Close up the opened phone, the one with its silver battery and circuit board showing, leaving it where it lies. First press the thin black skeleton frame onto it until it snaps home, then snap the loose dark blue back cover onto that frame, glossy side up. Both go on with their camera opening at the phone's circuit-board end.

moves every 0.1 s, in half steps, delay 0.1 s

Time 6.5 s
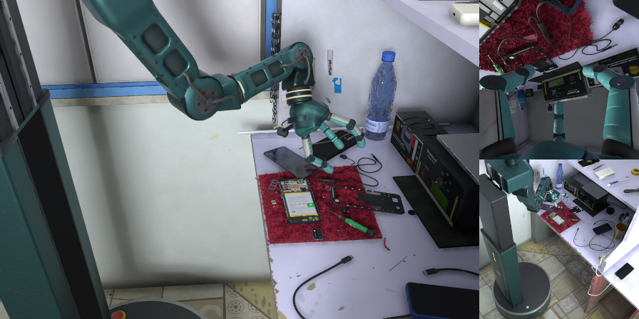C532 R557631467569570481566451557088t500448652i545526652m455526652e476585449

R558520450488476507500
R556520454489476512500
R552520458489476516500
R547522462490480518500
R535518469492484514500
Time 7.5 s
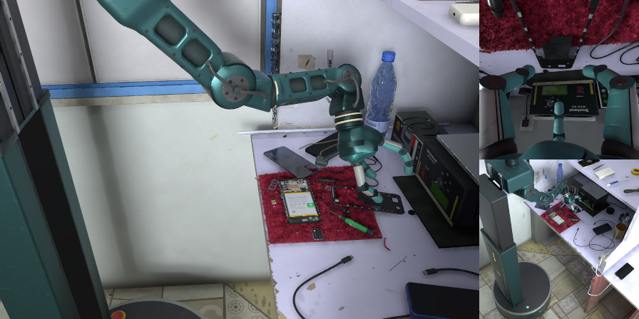C532 R579639449560580492550470582088t500448652i545526652m455526652e492576444

hold
hold
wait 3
R497520495499502503500
R495538492500504504500
R496538493
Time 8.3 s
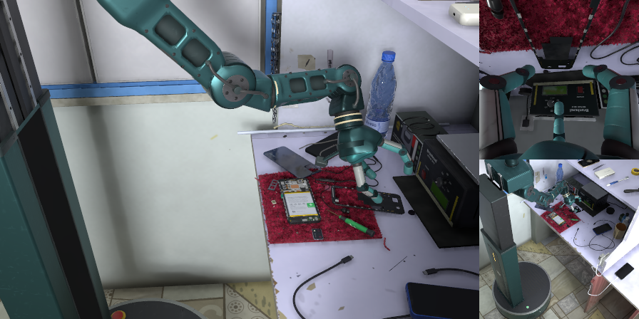C532 R578641449560580492551471581088t500448652i545526652m455526652e493576444

R499526498
R500516500
R498510501
hold
hold
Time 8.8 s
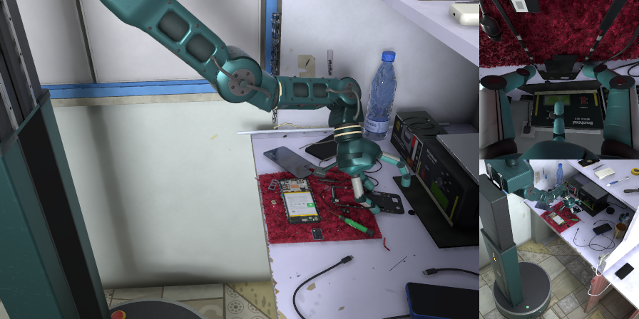C532 R578647448559580491552471581086t500449652i545526652m455526652e495573445

hold
R497506499t500505500i495497500m505497500
Rt500510495i490494495m510494495
Rt500503500i496498500m504498500
Rt500509499i489493499m510494499
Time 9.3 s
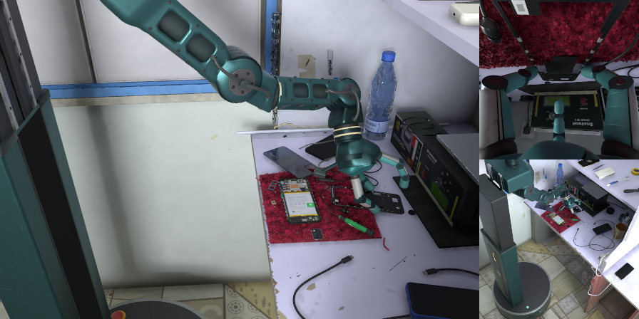C532 R578648448559581491552471581077t500454651i541524651m460523651e495574445

Rt500508498i491495499m508495499
Ri491495498
hold
hold
R500500500
